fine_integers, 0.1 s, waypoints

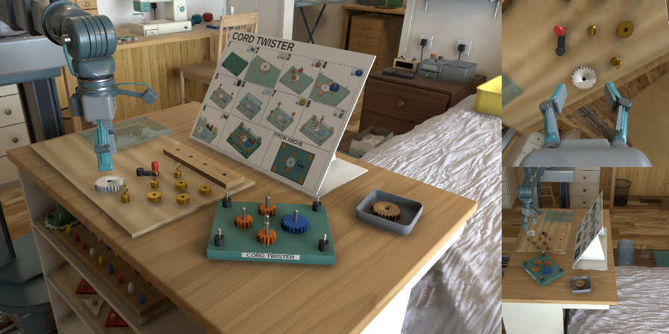R 630 -34 75, 1 0 -100, 82 -57 1, 66. Base. Camera 1342 -390 430, -61 66 -44, 73 69 2
62985,-3417,7498,27824,14511,108,6575,0,0,0

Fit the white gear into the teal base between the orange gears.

62480,-3697,7039,27823,14497,43,6575,-1,-61,-1
